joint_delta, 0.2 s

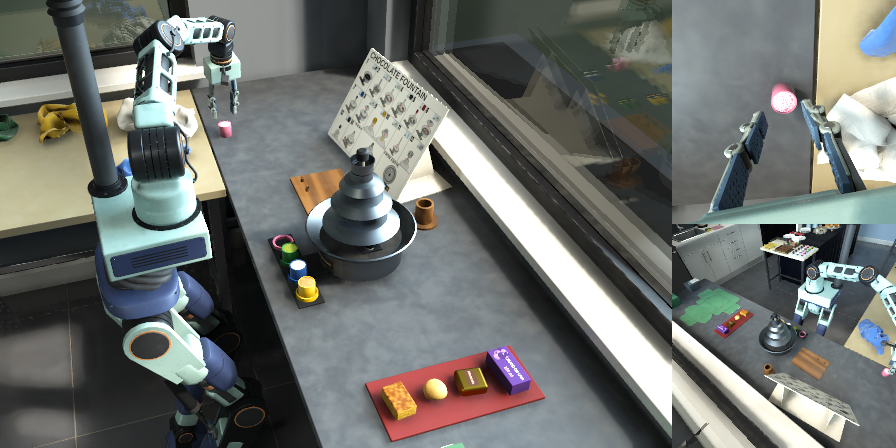R joints -81 73 -41 49 -130 -63 128, 305 658 853, -2 16 -99, -99 -14 0, 50. Torso joints 372. Base. Camera -76 -1336 1971, 28 74 -62, 94 -35 0

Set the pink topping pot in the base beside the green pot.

R502516502490505508507512 B500500500
